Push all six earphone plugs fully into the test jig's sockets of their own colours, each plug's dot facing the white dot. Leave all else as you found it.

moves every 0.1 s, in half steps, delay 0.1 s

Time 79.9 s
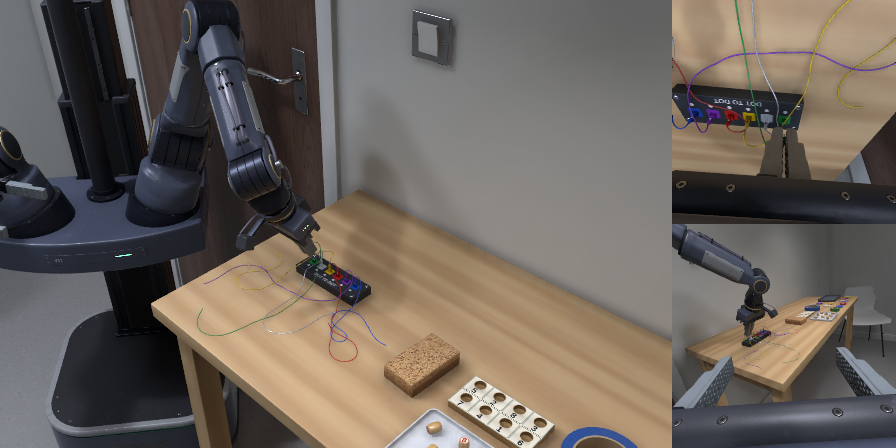C534 R362666507597507477477501403110e283602566 L481702523533589532431500572003e440608567

L500514500
hold
L499502502
hold
hold
L499504502
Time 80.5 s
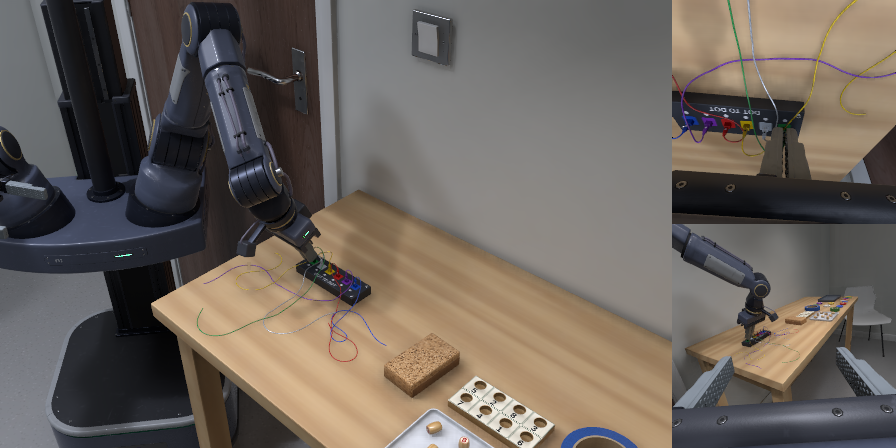C534 R362666507597507477477501403110e283602566 L481704522533589532431500572003e440608566

L499508502
L499512502
L499514502
hold
hold
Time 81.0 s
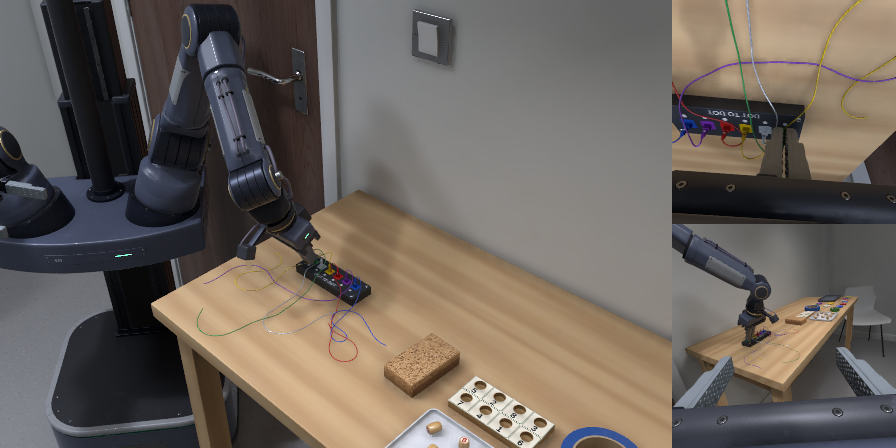C534 R362666507597507477477501403110e283602566 L481706522534588532431500572003e440609564

hold
hold
L499508502
L499512502
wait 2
L499508502
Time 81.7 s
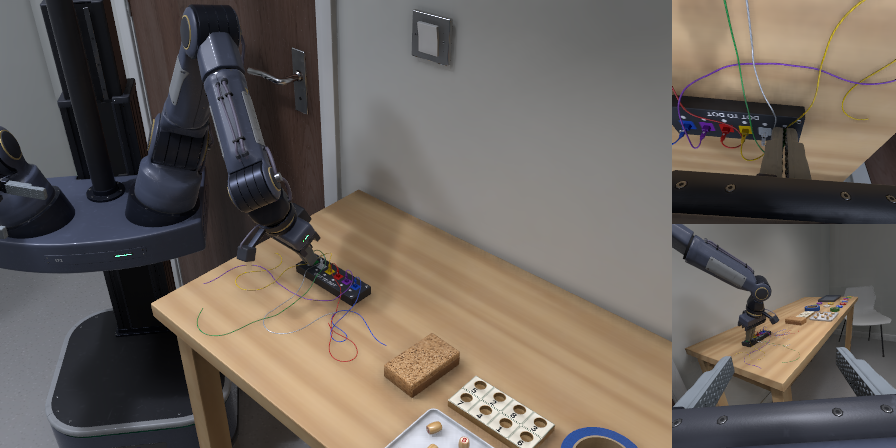C534 R362666507597507477477501403110e283602566 L481706522534588532431501572003e440609564

L499504502499500502510
L499502502499500502507
hold
hold
hold
hold
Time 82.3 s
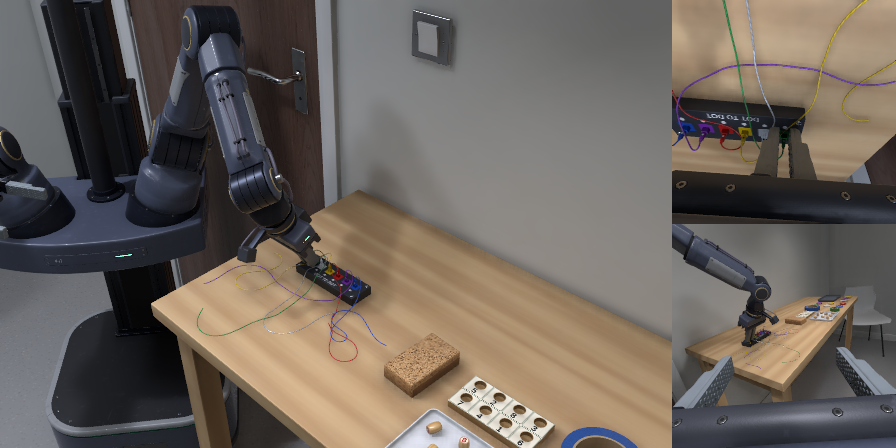C534 R362666507597507477477501403110e283602566 L481707522534588533430500572009e440609564

L498492499
L496482499
L493464495
L490448494500500500540
L487428490
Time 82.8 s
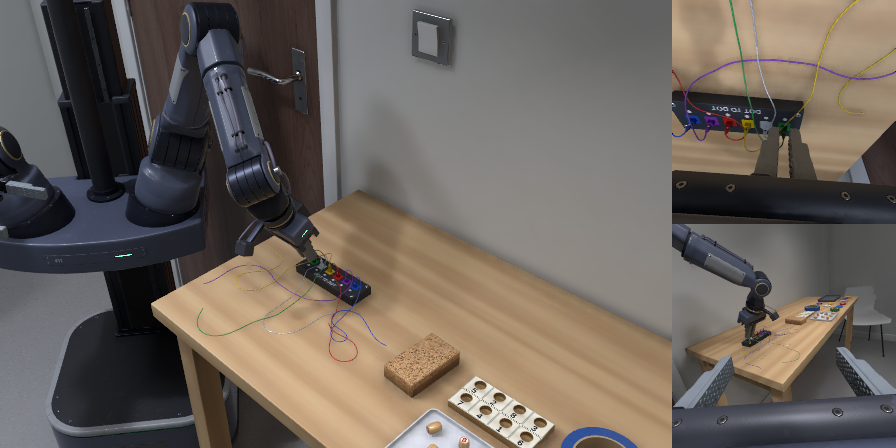C534 R362666507597507477477501403110e283602566 L480702522534589532431500572009e440608565

L485418490
L484416487
L487430490500500500500
L490448492
L495466496
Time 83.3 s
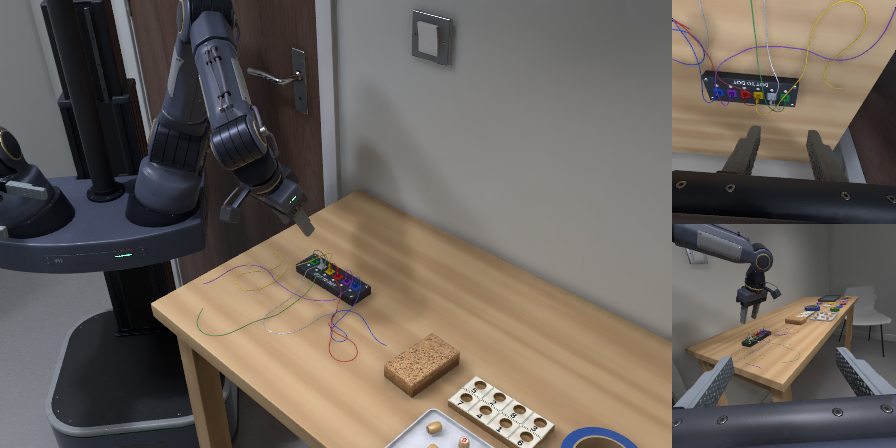C534 R362666507597507477477501403110e283602566 L476683518533589532431500572049e438605571

L496484499
L499494502
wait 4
L499500502
hold
L501500503
hold
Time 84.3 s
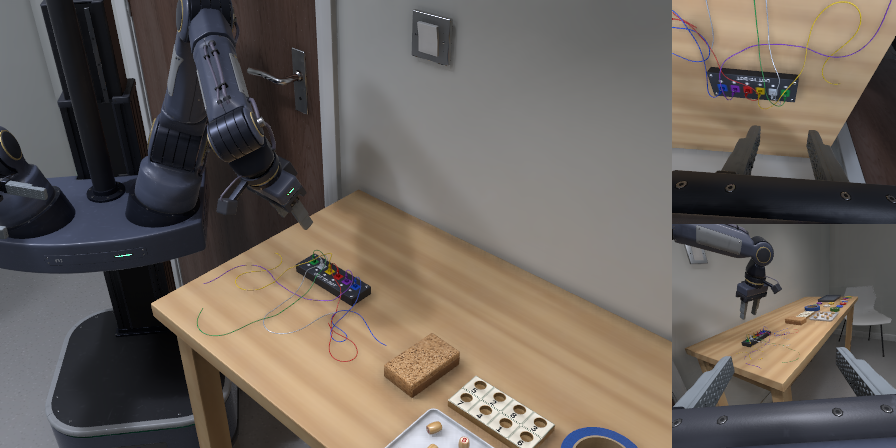C534 R362666507597507477477501403110e283602566 L476680518533589532431500572049e437605571

hold
hold
hold
hold
hold
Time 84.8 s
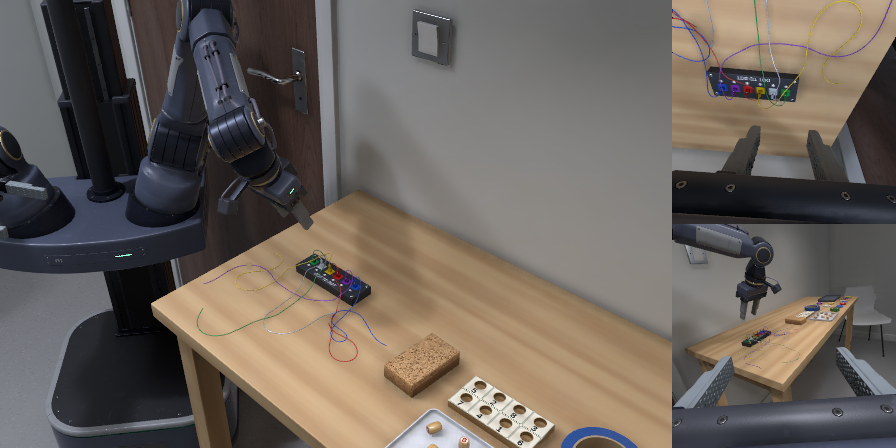C534 R362666507597507477477501403110e283602566 L476680518533589532431500572049e437605571

hold
hold
hold
hold
hold
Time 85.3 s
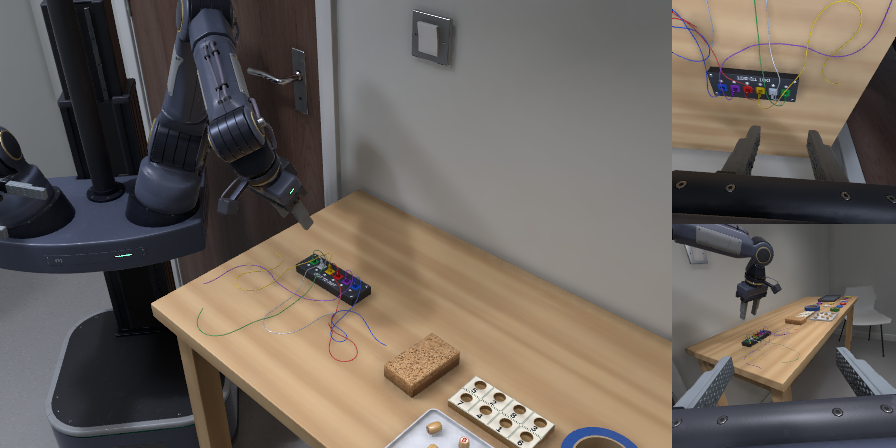C534 R362666507597507477477501403110e283602566 L476680518533589532431500572049e437605572

done
